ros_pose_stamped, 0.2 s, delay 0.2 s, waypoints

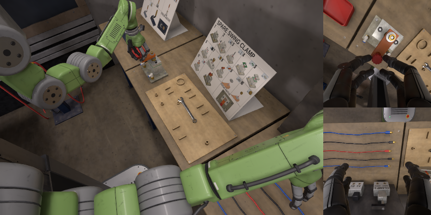R 561 -319 270, 0 0 -100, 0 100 0, 126, tips 18 -74 147, 18 74 147, -18 74 147, -18 -74 147. L 474 460 154, 0 0 -100, 57 -82 0, 24, tips 19 20 147, 18 -20 147, -18 -14 145, -18 14 145. Base. Camera 299 -316 817, 15 53 -83, 88 -46 -14
right_pose: {position: {x: 0.5605, y: -0.3194, z: 0.2699}, orientation: {x: 0.000, y: -1.000, z: 0.000, w: 0.001}}
right_gripper: {position: 0.1261}
right_thumb: {thumb_x: 0.0184, thumb_y: -0.0738, thumb_z: 0.1467}
right_index: {index_x: 0.0184, index_y: 0.0737, index_z: 0.1467}
right_middle: {middle_x: -0.0184, middle_y: 0.0737, middle_z: 0.1467}
right_ring: {ring_x: -0.0184, ring_y: -0.0737, ring_z: 0.1467}
left_pose: {position: {x: 0.4744, y: 0.4603, z: 0.1537}, orientation: {x: -0.955, y: -0.296, z: 0.000, w: 0.000}}
left_gripper: {position: 0.0243}
left_thumb: {thumb_x: 0.0189, thumb_y: 0.0199, thumb_z: 0.1468}
left_index: {index_x: 0.0184, index_y: -0.0204, index_z: 0.1468}
left_middle: {middle_x: -0.0184, middle_y: -0.0142, middle_z: 0.1451}
left_ring: {ring_x: -0.0184, ring_y: 0.0143, ring_z: 0.1453}
base: {forward: 0.0000, left: 0.0000, turn_left: 0.000}

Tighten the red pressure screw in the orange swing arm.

right_pose: {position: {x: 0.5603, y: -0.3193, z: 0.2699}, orientation: {x: 0.000, y: -1.000, z: 0.000, w: 0.000}}
left_pose: {position: {x: 0.4903, y: 0.4519, z: 0.1537}, orientation: {x: -0.698, y: -0.716, z: 0.001, w: 0.000}}
left_gripper: {position: 0.0317}
left_thumb: {thumb_x: 0.0189, thumb_y: 0.0239, thumb_z: 0.1468}
left_index: {index_x: 0.0184, index_y: -0.0242, index_z: 0.1468}
left_middle: {middle_x: -0.0184, middle_y: -0.0227, middle_z: 0.1463}
left_ring: {ring_x: -0.0184, ring_y: 0.0228, ring_z: 0.1465}
base: {forward: 0.0002, left: 0.0002, turn_left: 0.000}
